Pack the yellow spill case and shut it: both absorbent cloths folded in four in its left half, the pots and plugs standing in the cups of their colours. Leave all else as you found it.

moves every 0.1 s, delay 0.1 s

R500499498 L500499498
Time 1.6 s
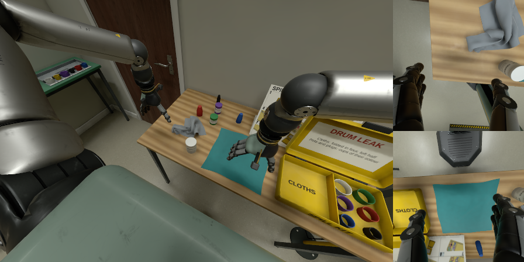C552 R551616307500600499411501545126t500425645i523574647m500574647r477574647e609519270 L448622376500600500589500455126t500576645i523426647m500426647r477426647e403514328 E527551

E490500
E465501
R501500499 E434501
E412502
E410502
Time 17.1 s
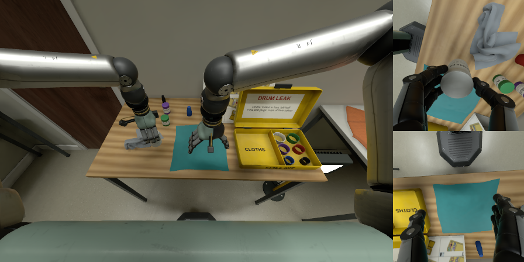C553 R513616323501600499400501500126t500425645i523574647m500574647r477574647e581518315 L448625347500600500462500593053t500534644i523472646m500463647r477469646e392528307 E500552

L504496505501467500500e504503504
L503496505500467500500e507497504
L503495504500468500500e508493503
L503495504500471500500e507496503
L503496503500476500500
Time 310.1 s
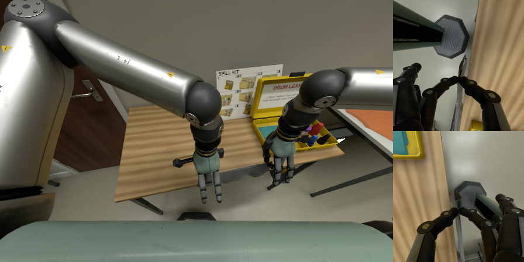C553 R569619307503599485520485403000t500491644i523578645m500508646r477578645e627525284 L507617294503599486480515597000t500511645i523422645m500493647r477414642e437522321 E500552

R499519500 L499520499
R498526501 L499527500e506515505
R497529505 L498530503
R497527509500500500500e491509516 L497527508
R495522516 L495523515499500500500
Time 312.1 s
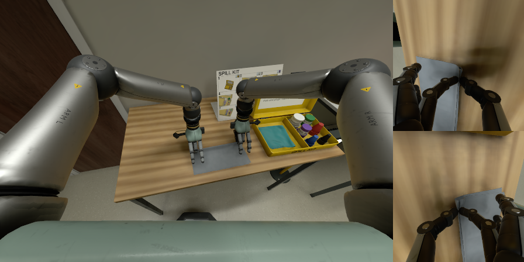C553 R558656356505596474519473406000t500491644i523578645m500508646r477578645e586545320 L497654343505596474481527594000t500511645i523422645m500493647r477414642e440545325 E500552

R499501504t500507497i500507497m500488494r500506497 L498501505t500493497i500493497m500513493r500496497
Rt500496499i500514493m500501498r500517491 Lt500503499i500484492m500499497r500489492
R500499499t500489500i500518489m500511500r500518489 Lt500510500i500480488m500489499
Rt500487501m500513501r500515490 Lt500512501i500483488m500487500r500484487
Ri500512491 Lt500510501i500489491m500488501r500489491
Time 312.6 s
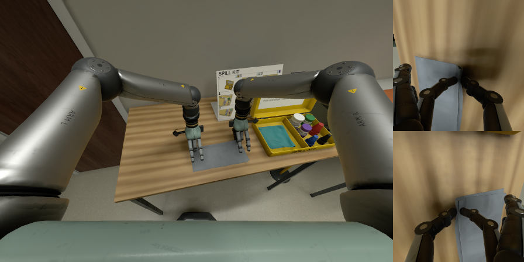C553 R558656358505596473519473406010t500486644i523592637m500513645r477594636e584545321 L497654345505596473481527594009t500515644i523406636m500488645r477407637e440545326 E500552

Rt500495501m500505501r500506495 Lt500505501m500494501r500492493
Rt500498500i500506496 Lt500502500
R499499499t500498500m500501500 L499499499501500500500t500502500m500498500
R498498503502500500500t500494500i500501499m500504500r500504496 L499498503502500501500t500505500m500495500
R497496508504500500500t500493500m500506500 L498496508504500501500t500506500m500494500
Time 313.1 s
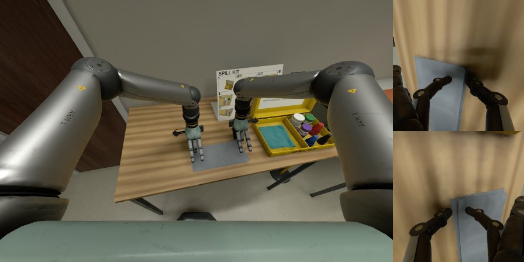C553 R558656359505597475520474405026t500478645i523601630m500521647r477598633e584545321 L497654346505597475481526595027t500523645i523398629m500478646r477399631e440545326 E500552

R498492510507500501500i500502498 L497493511507500501500
R498488510509500502500t500497500r500502498 L497488510509500501500m500498500
R498479506510500502500 L498479506510500502500
R499470501510500502500r500502498 L499471501510500502500
R500469497510500502500 L500470497510500502500
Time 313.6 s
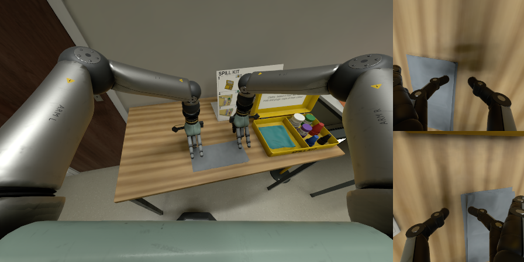C553 R557649363503599488520488403036t500472645i523601631m500526647r477596635e590541318 L496647351502599489480512597036t500528645i523398629m500474647r477399631e438540325 E500552

R500474495509500502500r500504497 L500475495509500502500
R500485496505500501500 L500485496505500501500
hold
R499500500500500500500r500504496
Rr500504496 L499500500500500500500
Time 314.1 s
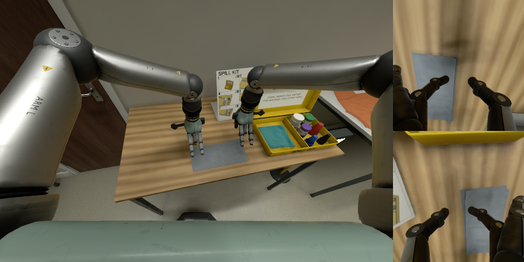C553 R557641363500600499520499402036t500472645i523601631m500526647r477599632e599534313 L496639350500600499480501598036t500528645i523398629m500474647r477399631e435532323 E500552

R499499498500501500500
R498499494501504500500 L502499498500503500500
R495499491502508500500 L505500498500508500500
R492500487502514501500 L509501499499515500500e515498500
R489502482503520502500 L513501499498521499500e519496499
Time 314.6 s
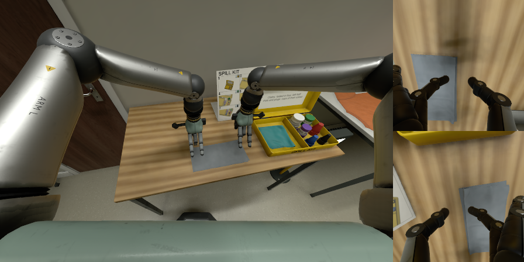C553 R556641360500600501511501401036t500472645i523601631m500526647r477599633e601535312 L498639350500600499489501599036t500528645i523398629m500474647r477399631e437532323 E500552

R486503476504526502500 L517502499498526499500
R484502473504529503500e508506496 L520502499498529498500
R482502471504531504500 L521502499498531498500
R482502472504531504500 L521502499498531498500
R482503471504531505500 L521503499498531497500
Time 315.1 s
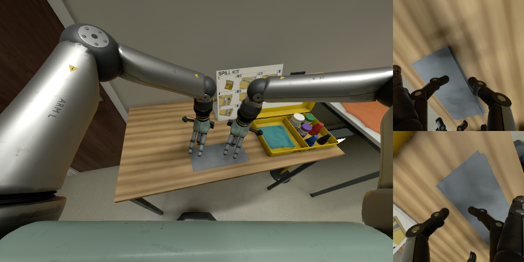C553 R547643346497599510455508411036t500472645i523601631m500526647r477599633e607539309 L509641350500600493546506589036t500528645i523398629m500474647r477399631e452530322 E500552

R482503472503531506500 L520503500498531497500
R483503472503531506500e499507502 L520502500498531497500e522510498
R483502473503531506500e496506504 L520502499498530496500e518517500
R483504473503530507500e495508505 L519504499498529496500e516520500
R484506474502528507500 L518505499498528496500e521519498
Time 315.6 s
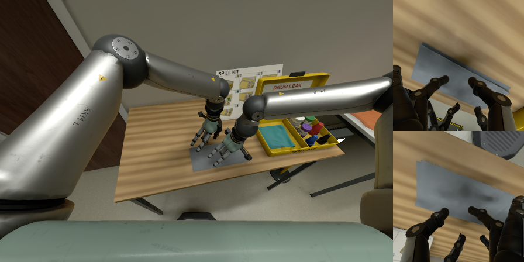C553 R537645332494598519413505451036t500472645i523601631m500526647r477599633e607543310 L521643350501599488587505549036t500528645i523398629m500474647r477399631e463535321 E500552

R486509478502523506500 L515509499499524497500e518519498
R489514483501517505500 L511514499500518498500e516520498
R493517489501511503500 L507518499500510498500e511522499
R497518495501505501500 L503518499500505499500e507522500
R498515498500502500500 L500514499e504520500
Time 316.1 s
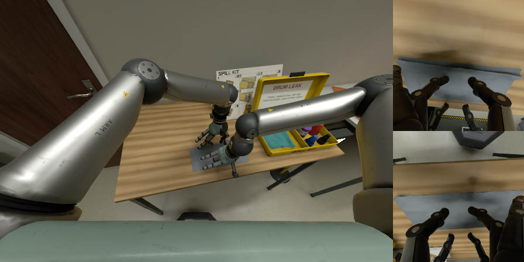C553 R533653324493597523402499478036t500472645i523601631m500526647r477599633e602550313 L527651350501599486598502521036t500528645i523398629m500474647r477399631e470546321 E500552

R498509499 L499509499
R499504499 L498504499
hold
L499499498
hold
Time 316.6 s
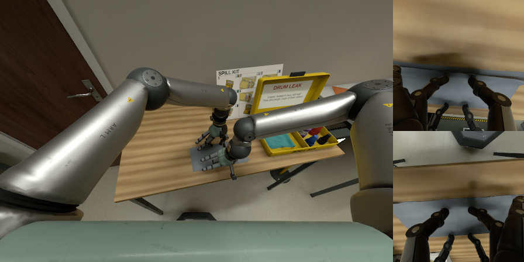C553 R533655324494597523402499478036t500472645i523601631m500526647r477599633e602552314 L527654350501599486598502521036t500528645i523398629m500474647r477399631e470549321 E500552

R499500499 L499500499
R499504499500500501500 L498504500
R499508499 L498508501499500500500
R499507499 L499507500
R499504499 L499504499
L499503499
